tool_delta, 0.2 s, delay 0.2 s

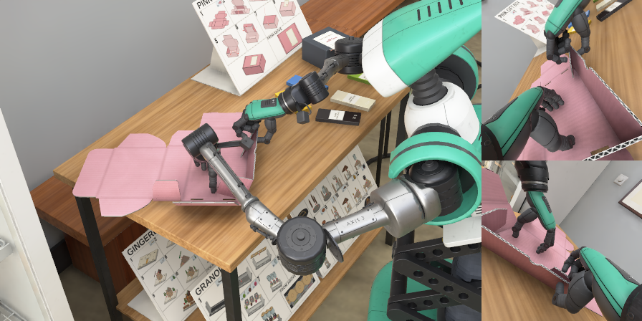R -38 992 1340, -33 94 3, -94 -33 7, 11, tips 17 27 107, 18 63 107, 6 43 72, -10 40 65, -22 39 59. L -128 1024 1238, -2 100 1, 1 1 -100, 64, tips 14 -6 124, 21 -85 125, 4 -85 125, -12 -86 121, -28 -88 109. Base. Camera 1040, -4 62 79, 100 6 0

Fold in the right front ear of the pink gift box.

R507497505502500501489t502519491i503485492m500500497r500500497l501501497 L499503523499501500498t501498501i500501500m500500500r500500500l500500500 B500500500
